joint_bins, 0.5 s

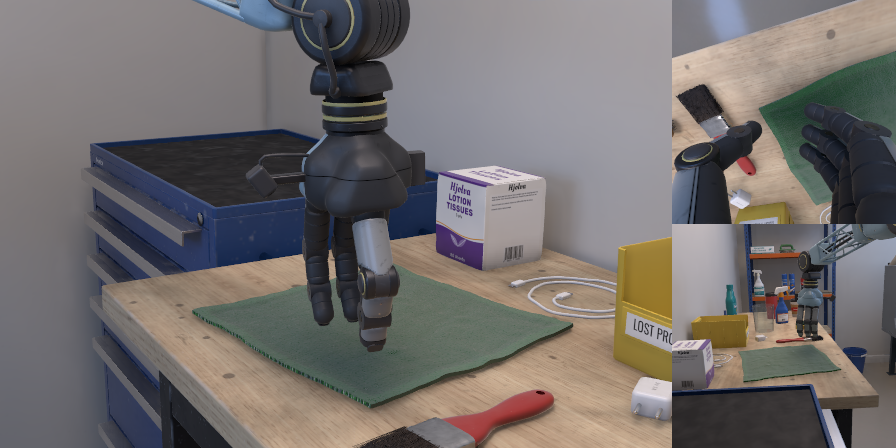R joints 21 79 9 29 -8 70 -135, 970 -304 983, 4 1 -100, -47 88 -1, 51, tips 0 -41 176, 30 34 178, 0 34 178, -30 34 178. Torso joints 667. Camera 1153 -1095 1279, -25 94 -25, 97 26 0

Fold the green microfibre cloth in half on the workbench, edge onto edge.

126 147 127 106 127 134 127 80 128 127 129 128 132 129 128 132 129 128 132 129 128
